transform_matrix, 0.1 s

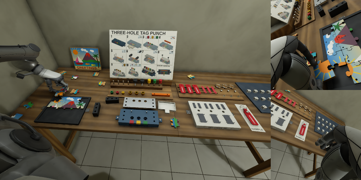R 479 -426 1050, 0 0 -100, 99 14 0, 104, tips 9 -10 133, 25 112 135, 7 113 135, -11 113 131. L 400 711 878, -7 -4 -100, -63 78 1, 21, tips 15 -24 122, 18 -74 124, 7 -49 68, -11 -47 61. Base. Head 28 42. Camera 127 40 1385, 66 35 -67, 47 -88 0
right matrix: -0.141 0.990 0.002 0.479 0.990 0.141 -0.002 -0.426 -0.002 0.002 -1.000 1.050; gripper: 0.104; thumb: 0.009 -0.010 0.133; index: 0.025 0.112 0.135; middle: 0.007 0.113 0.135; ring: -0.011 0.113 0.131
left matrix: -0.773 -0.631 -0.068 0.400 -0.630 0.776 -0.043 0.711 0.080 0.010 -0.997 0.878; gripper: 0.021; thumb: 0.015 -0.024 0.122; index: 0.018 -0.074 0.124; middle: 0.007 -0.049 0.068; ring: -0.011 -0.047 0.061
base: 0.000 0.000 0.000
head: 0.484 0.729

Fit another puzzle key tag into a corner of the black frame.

right matrix: -0.141 0.990 0.002 0.479 0.990 0.141 -0.001 -0.427 -0.001 0.002 -1.000 1.049
left matrix: -0.867 -0.489 -0.095 0.374 -0.488 0.872 -0.040 0.707 0.102 0.011 -0.995 0.871; gripper: 0.006; thumb: 0.016 -0.035 0.120; index: 0.019 -0.064 0.120
